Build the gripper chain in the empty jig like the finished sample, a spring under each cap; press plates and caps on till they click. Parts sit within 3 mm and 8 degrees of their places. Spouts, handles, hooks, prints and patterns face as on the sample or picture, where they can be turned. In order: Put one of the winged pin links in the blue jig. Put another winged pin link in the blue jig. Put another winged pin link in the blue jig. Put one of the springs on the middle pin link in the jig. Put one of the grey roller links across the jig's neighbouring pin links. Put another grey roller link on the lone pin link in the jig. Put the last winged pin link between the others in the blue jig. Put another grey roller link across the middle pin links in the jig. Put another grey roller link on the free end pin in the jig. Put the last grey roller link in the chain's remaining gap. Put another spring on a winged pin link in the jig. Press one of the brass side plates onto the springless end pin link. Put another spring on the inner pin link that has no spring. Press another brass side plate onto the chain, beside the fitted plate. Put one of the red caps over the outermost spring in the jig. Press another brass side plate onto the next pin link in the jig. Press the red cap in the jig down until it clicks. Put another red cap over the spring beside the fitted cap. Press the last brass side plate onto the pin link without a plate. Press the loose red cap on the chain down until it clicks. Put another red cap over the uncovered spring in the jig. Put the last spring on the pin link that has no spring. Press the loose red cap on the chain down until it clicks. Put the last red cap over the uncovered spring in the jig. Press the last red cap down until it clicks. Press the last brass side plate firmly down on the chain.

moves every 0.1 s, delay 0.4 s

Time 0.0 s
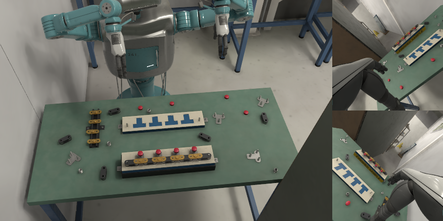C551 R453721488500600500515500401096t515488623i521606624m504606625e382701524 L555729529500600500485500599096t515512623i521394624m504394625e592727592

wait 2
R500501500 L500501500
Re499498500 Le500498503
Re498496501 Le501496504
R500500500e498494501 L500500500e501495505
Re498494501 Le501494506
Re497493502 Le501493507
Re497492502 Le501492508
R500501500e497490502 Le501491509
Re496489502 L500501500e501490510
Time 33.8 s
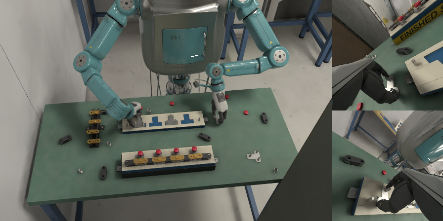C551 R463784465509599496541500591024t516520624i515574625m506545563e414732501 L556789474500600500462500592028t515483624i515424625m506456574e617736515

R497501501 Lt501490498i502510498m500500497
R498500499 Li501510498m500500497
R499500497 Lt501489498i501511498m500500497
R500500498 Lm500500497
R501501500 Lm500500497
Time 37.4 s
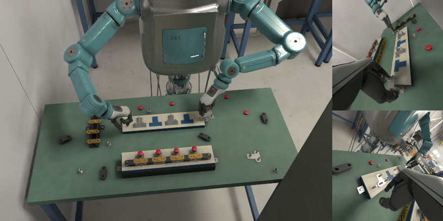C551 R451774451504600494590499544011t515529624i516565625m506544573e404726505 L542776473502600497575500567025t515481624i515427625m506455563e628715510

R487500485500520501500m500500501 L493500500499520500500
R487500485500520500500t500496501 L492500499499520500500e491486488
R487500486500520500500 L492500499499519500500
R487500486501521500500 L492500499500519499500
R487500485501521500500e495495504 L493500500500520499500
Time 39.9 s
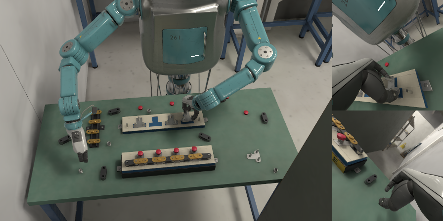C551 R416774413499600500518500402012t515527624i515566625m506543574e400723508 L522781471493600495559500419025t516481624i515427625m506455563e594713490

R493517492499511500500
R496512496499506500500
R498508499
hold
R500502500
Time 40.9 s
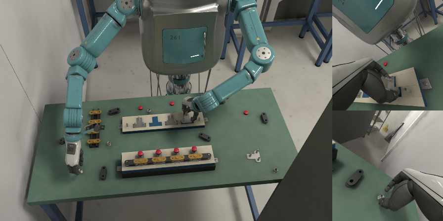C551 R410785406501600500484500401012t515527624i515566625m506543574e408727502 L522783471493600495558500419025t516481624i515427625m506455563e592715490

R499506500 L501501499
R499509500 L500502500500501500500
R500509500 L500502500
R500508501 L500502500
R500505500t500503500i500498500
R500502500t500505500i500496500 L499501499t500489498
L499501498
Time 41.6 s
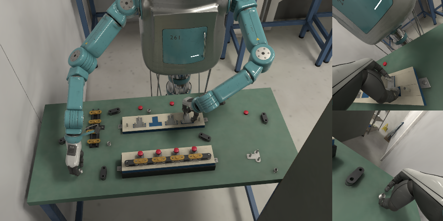C551 R409787406500600500483500401012t515527624i515566625m506543574e409728502 L523783471493600495557500418025t516481624i515427625m506455563e592715490

Rt500504500i501496500 L501501499
Rt500504500i501496500 L503500500
Ri501496500 L502500502
Rt500501500i499500500 L500501503
Rt500503499i500497499m500500499 L498501502
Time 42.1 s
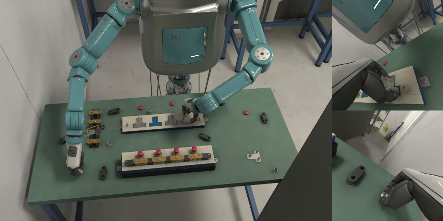C551 R409789406500600500484500401006t515532624i515562625m506543574e410729501 L522784471493600495557500418025t515481624i515427625m506455563e591715490

Rt501507498i501493498m500500497 L498501501
Rt501510497i502490497 L498500499
Rm500500497 L499500497
Ri501490497m500500497 L500500498
Rm500500497 L501501500
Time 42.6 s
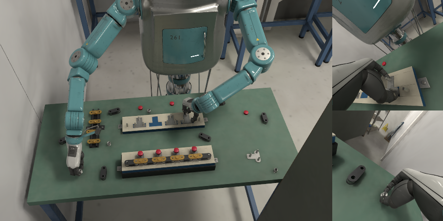C551 R409789406500600500484500401004t515534624i516561625m506544574e410729501 L523784471493600495557500418025t515481624i515427625m506455563e592716490

Rm500500497 L502501501
Rt501510497m500500497
hold
Rm500500497
hold
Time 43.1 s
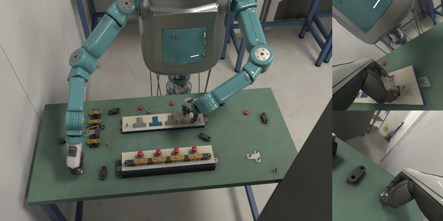C551 R409789406500600500484500401002t515534624i516559625m506544569e410729501 L522785471493600495557500418025t515481624i515427625m506455563e591716490

R500499500m500500497 Lt500495499i500506499
R500496500 Lt501500500i500501500
R504491503 Lt500501500i500499500
R511485508m500501498 Lt500501500i500498500
R522481516500498500500 Lt500502500i500498500
R533476523500497500500 Lt500503500i500497500
R541476528501497500500e483494516 L500498500
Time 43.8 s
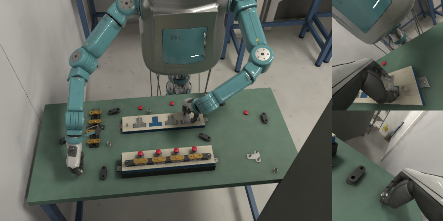C551 R409788406500600500484500401002t515534624i516559625m507544564e409729502 L523785471493600495557500418026t515482624i515426625m506455563e592716490

R543479530501497500500 L500496500i500497500m500501504
R543485530501496499500 L500491500m500502507
R543491530501496499500 L500487500m500501509
R543495530501496500500 L505485500500498500500t500494500i500505500m500500508
R543499530501497500500 L514487500500495500500e519489502
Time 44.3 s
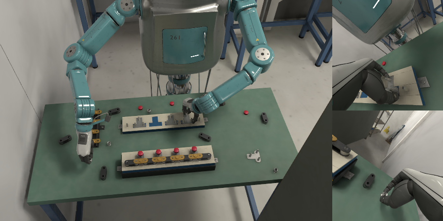C551 R422778415499600499487499401003t515534624i516559625m507545563e402727509 L523784471493600495557500418031t515485624i515423625m506455563e592716490

R543500529500497499500 L529492500500490499500i500505500e532490507
R543500529500496499500 L544495500501485499500t500496500i500505500e546492515
R543500530501496500500 L553498501502482499500t500497500i500505500e552495522
R543501530501496500500 L556499501502481499500t500497500e551494527
R543500529500497500500 L555500501501481499500t500497500e547494530
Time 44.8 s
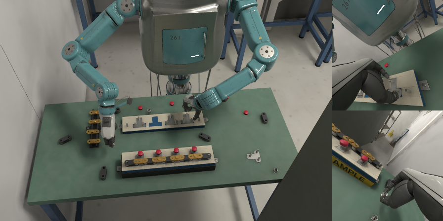C551 R444773431499600500493500400003t515534624i516559625m507545563e400728513 L525778471494600495560500420027t515482624i515424625m506457574e596713490

R542500529500497500500 L555501501501482500500i500504500e543494532
R542501530500497500500 L555501501502482500500t500499500i500501500
R542501530501496500500 L556500501502481499500t500499500i500502500
R543500530501496500500 L555500500502481499500i500499500
R543500529500496500500e530517491 L555500500501481499500
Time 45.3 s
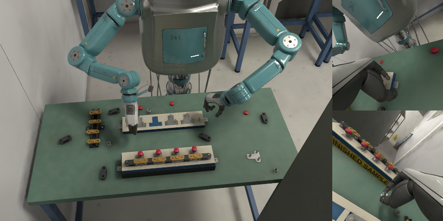C551 R466773446500600500499500400003t515534624i516559625m507545563e406735512 L551777472497600495581500442019t515478624i515430625m506457574e621709502

R540501528500497500500e530516492 L555502500501481499500
R537502526501497500500e530515494 L555503501502482500500
R530504521e526512498 L553506501502483500500
R522506515500498500500e518509501 L549510500501484500500
R513508509e510506502 L540513500501486499500
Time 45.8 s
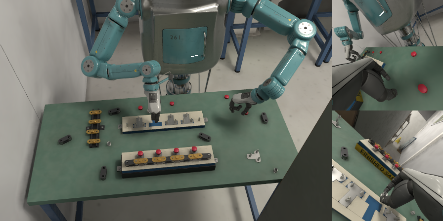C551 R488774462499600500506500400003t515534624i516559625m507545563e419745509 L580777473499600497596500472017t515476624i515431625m506457574e638706520

R506507503 L529513500501490499500
R501504500 L516511500501494500500
L507508500
hold
hold
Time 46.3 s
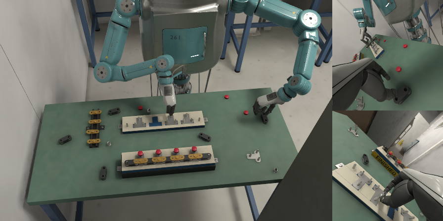C551 R502776472499600500509500400003t515534624i516559625m507545563e431750508 L606781473500600499600500502017t515476624i515431625m506457574e645705533

hold
hold
L500501500
hold
hold
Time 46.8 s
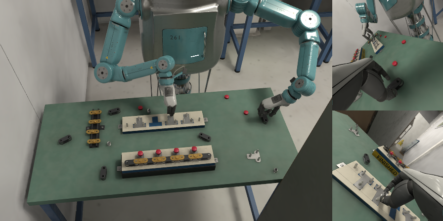C551 R502777472499600500509500400003t515534624i516559625m507545563e431750508 L610784473500600500600500508017t515476624i515431625m506457574e645706534

hold
R500501501 L499503500
R499502503 L498507500500500499500
R499504502 L499510500
R500504501 L500511500
R500506500 L500509500
R500508500t500510497 L500505500t500498500i500503500
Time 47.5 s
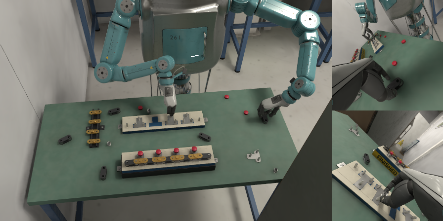C551 R502777472499600500509500400003t515534624i516559625m507545563e431751508 L610786473500600500600500508017t515476624i515431625m506457574e645706534

R500510500 L500502500t500492500i500509500
R500511500 Lt500489500i501512500
R500510500 Lt499490500i500506500
R500507500 Lt500497500i501505500
R500504500 Li500504498
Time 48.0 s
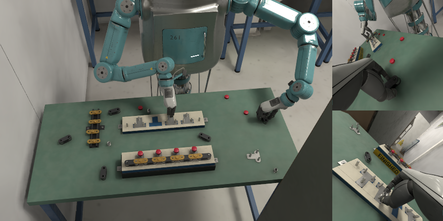C551 R502780473499600500509500400003t515534624i516559625m507545563e430751510 L610790473500600500600500508016t516475624i515432626m506457574e644708533

R500503500 Lt501496498i501509497m500500498
Lt501491497i501512496m500500497
R500501500 Lt501489496i501510497
Lt501489497m500500497
Lm500500497
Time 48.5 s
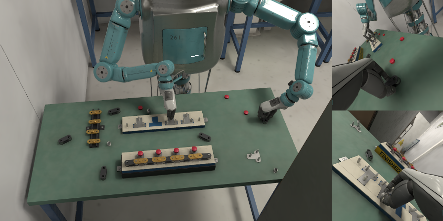C551 R502784473499600500509500400003t515534624i516559625m507545563e429752511 L610790473500600500600500507006t515469625i516440626m506457574e644708533

Lm500500497
Rt501505499i501495499 L500498500m500500497
Rt501500500i500499500 L500496500
Rt500499500i500501500 L496491500500498500500m500500497
Rt500498500i500502500 L489485499500495500500e504490504
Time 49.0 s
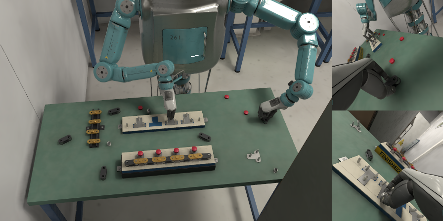C551 R502784473499600500509500400003t515534624i516559625m507545563e429752511 L610790473500600500600500507004t515468624i516442625m506456570e644708533

Rt500498500i500502500 L479480498500490500500m500500497e505487506
Rt500497500i500503500 L468476498500485500500
R500498500t500496500i500504500m500500501 L461476498500482500500m500499497
R500496500t500491500i499510500m500500502 L459479497500481500500
R497491496t500486500i499514500m500499507 L459485497500481500500
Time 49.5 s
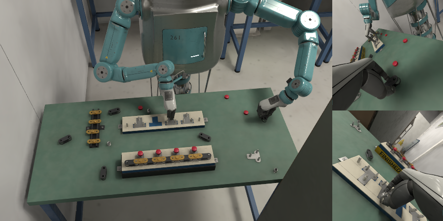C551 R502784473499600500509500400006t515532624i516561626m507545563e429752511 L607785473501600500599499512004t515468624i516442625m507456566e645706534

R491485490t500483500i499517500 L459490497500481501500
R481479482500501499500t500483500i500517500m500500506 L459494498500481501500
R472475473m500500506 L459498498500481501500
R467473467500501500500e475476488 L459500498500480500500e489505478
R465472465 L459500497500480500500
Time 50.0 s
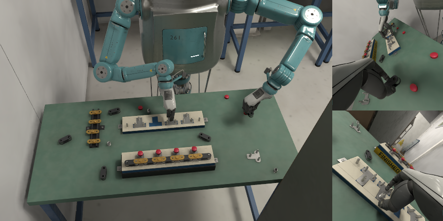C551 R501782472499600500509500400023t515521624i515573626m507544567e429752511 L587775471502600500590499543004t515468624i516442625m507455563e647701535

R465475465500501500500 L459499496499480501500
R465481466 L459500497499480501500
R465487466500502500500 L459500497500481501500
R465493465 L459499496500481500500
R465497465 L459500496499480500500
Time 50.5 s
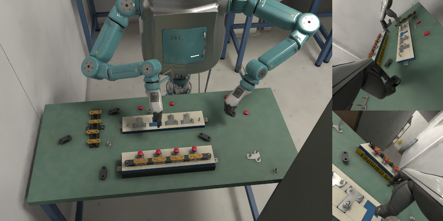C551 R486769456500600500508500400044t514507624i515587626m507544574e419742506 L566774470501600500571499570004t515468624i516442625m507455563e642703525

R465499466499501500500 L459499497499480500500e458521469
R465501466 L460499497500481501500e456519472
R465503465500502500500 L460500497500481500500e452518474
R465508465 L459501497500481500500e447518477
R465514466 L459500497499481500500e445516481
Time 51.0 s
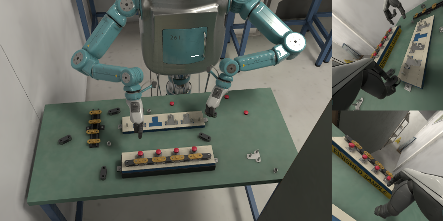C551 R468764438500600501506501400044t515507624i515587626m507544574e410733505 L544775468501600500543500590004t515468624i516442625m507455563e628716511

R465520466499501500500 L461500497499482500500e446514486
R466526466 L464502498500483500500e450511491
R468529467499501500500 L471504499500486500500
R470529470499501500500 L479507499500491500500
R476526476499501501500 L488508499500495500500
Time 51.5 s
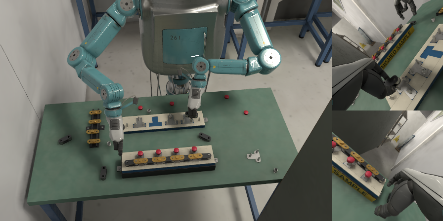C551 R450768420500600501504501400044t515507624i515587626m507544574e407729504 L523774466500600500510500600004t515468624i516442625m507455563e602725498

R483520483499501501500 L496506499
R491513489 L500503500
R496508495
R500504499
L500500500
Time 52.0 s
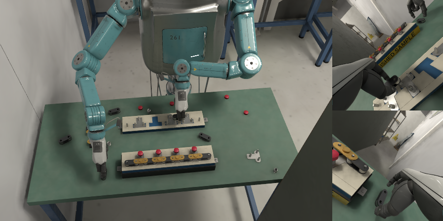C551 R435782405500600500502500400044t515507624i515587626m507544574e413730499 L512777466500600500491500600004t515468624i516442625m507455563e583730495

hold
hold
R500501500
L500500500
hold
hold
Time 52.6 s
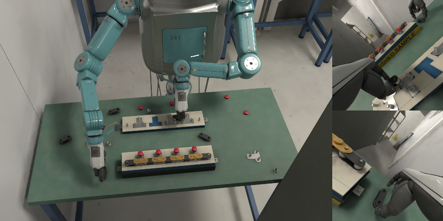C551 R433785403500600500502500400044t515507624i515587626m507544574e415730498 L512778466500600500491500600004t515468624i516442625m507455563e583730496

R500503500 L501500500499498500500
R500507500 L502500501497497501500
R500510500500501500500 L502501501
R500510500 L501503500
R500509500 L500505500500499500500
R500506500t501504500i500498500 L500505500
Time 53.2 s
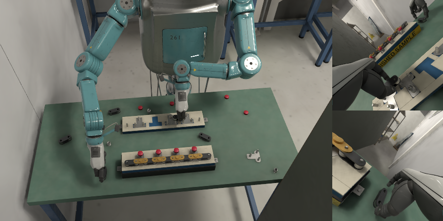C551 R433786403500600500502500400044t515507624i515587626m507544574e415731498 L512778466500600499490501599004t515468624i516442625m507455563e583731496

Rt501509500i500493500 L500505500
Rt500501500 L500505500
Rt500504500i500497500 L500507500
Rt500508499i500494499m500500497 L500509500t502490497
Rt501512499i501491499 L500509500
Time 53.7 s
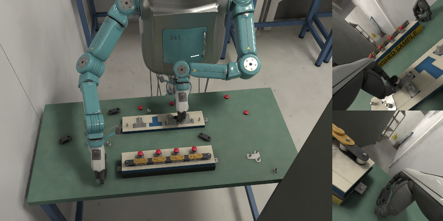C551 R433790403500600500501500400042t515508624i515586626m507544574e417732498 L512780466499600497488503599004t515468624i516442625m507455563e583732497

Rm500500497 L500507500
R500500500t500511499i501489499m500500497 L500504500
Rt500511499m500500497 L500502500
Rm500500497
Ri501489499m500500497
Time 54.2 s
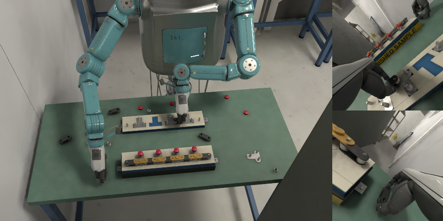C551 R433790403500600500501500400034t515514624i515581625m507544571e417732498 L512784466500600497488502599004t516468624i516442625m507455563e583734498

hold
Rm500500497
hold
R500499500t501511499m500500497 Lt501495499i501504499
R500496500 Lt499500500i500501500
R501490503500498500500 Lt500501500i500499500
R503484507500494500500 Lt500502500i500499500
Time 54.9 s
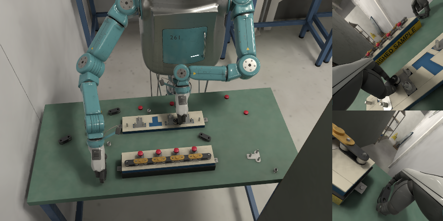C551 R433790403500600500501500400034t515514624i515581625m507544566e417732498 L512785466499600497488502599004t516468624i516442625m507455563e583734498

R506480513501489500500 Lt500502500i499498500
R508476518500485500500 Lt500503500i499497500
R510476522500482500500 L500499500t500505500i499495499m500500501
R510479524500480499500 L500496500t500512500i500488499m500500502
R511484524501480499500 L504491498t500517500i500484500m500501507
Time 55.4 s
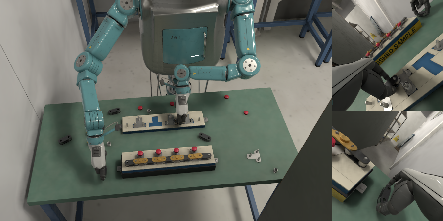C551 R434785405500600500506500400034t515514624i515581625m507544563e415731499 L512785466499600497488502599007t516469624i516440626m507455563e583734498

R511490524501480499500 L512485494500501500500t499514500i500485500m500501504e513489495
R511495524501480500500 L524483487t499508500m500500506e525485495
R510497523500480500500 L536483481501501500500i500496500m500500506e535484497
R511499523500480500500 L543487478501502500500e541485502
R511500524500480499500 L546490476e542485505
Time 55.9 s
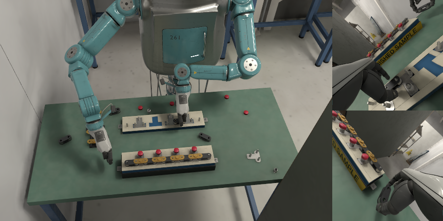C551 R439775417500600500538500408034t515514624i515581625m507544563e405727505 L513782465499600497488503599027t516483624i515426625m507456567e584734498

R511499524501480499500 L546495476500502500500e540486509
R510500524501480500500 L545498476500502500500e537487511
R510499523500480500500 L545499476501502500500
R511500524500481500500 L546499476500502500500t500499500
R511500524501481500500 L546500476500502499500
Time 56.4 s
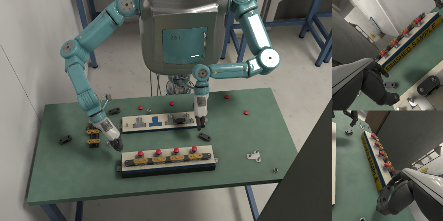C551 R445774429500600500569500427034t515514624i515581625m507544563e399725511 L533775455499600498491502600035t515488624i515419625m507456574e601726497

R510500523501480500500 L546501476
R510500523500480499500 L545500475500501500500
R511500524500480499500e497497502 L545500476500502500500e519487510
R511500524501480500500 L545500477500502500500
R511500523501480500500 L546502476500502500500
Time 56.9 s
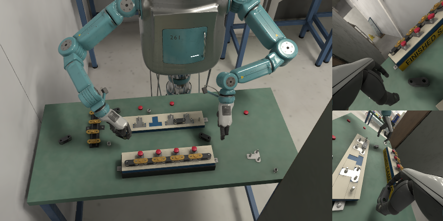C551 R450774442500600500590500456034t515514624i515581625m507544563e397724514 L557775443500600499495501600035t515487624i515419625m507456574e618720504

R510500522500482500500 L544504477
R509501521500483500500 L540507479500501500500
R507504518500486500500 L532510483500501500500
R506507512501490500500 L523512487500501500500
R504508507501494500500 L514511493
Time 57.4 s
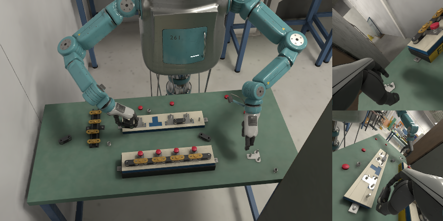C551 R456774454500600500600500490034t515514624i515581625m507544563e396723514 L581776430500600499498501600034t515487624i515419625m507456574e627714510

R502506503 L506508497
R500503501 L501504500500500499500
L499502500
hold
R500500500
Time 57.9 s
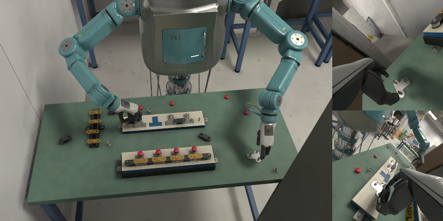C551 R459777460500600500600500509034t515514624i515581625m507544563e397725514 L594781424500600500500500600034t515487624i515419625m507456574e628714511

hold
R500500500
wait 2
R498501500500501500500 L499505500
R497502500499503500500 L498511499500501501500
R497502500 L499515499
R499503500 L500514500
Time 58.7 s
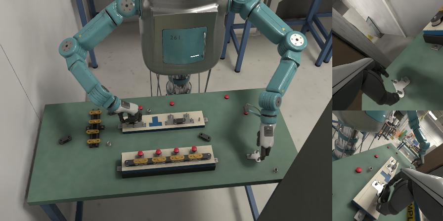C551 R459777461500600500600500509034t515514624i515581625m507544563e397725514 L594781424500600500500500600034t515487624i515419625m507456574e628715510

R500504500 L500511500
R500506500 L500508500t500497500i500503500e498500498
R500506500 L500504500t500491500i500509500
R500506500 Lt500497500i500502500
R500507500t502511499m500501499 Lt500494500i500506500m500500499
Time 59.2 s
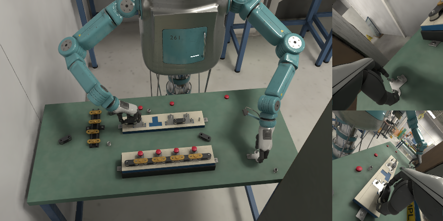C551 R458779460500600500600500506034t515514624i515581625m507544563e396725516 L593787424500600500501500600034t515487624i515419625m507456574e626717510

R500508500 Lt501491499i501509499m500500497
R500508500 Lt501490499i501510499
R500507500 Lt500489498i501510498m500500497
R500505500 Li501510498m500500497
Lt501489498m500500497
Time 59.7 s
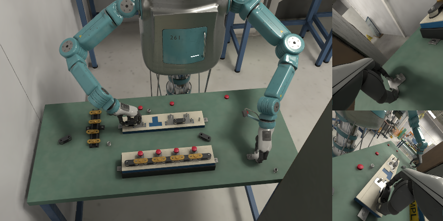C551 R458782461500600500600500506034t516514624i515581625m507545563e397726516 L593789423500600500501500600026t515482624i515425625m507456573e626717510

Lm500500497
Lm500500497
hold
Lm500500497
hold
Rt500505500i500494500 L500498500
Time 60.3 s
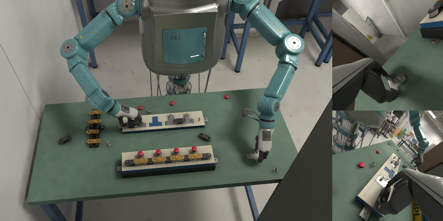C551 R458785460500600500600500506034t516514624i515581625m507545562e398727516 L593789423500600500500500600024t515480624i515426625m507456568e626717510

Rt500501500i500499500 L500496500m500499498
Rt500499500i500501500 L495491502500502500500
Rt500498500i500502500 L487485505500505500500
Rt500498500i500502500 L474479509500510500500
Rt500497500i500503500 L462475514500515501500
R500499500t500496500i500503500m500500501 L453475518501518501500
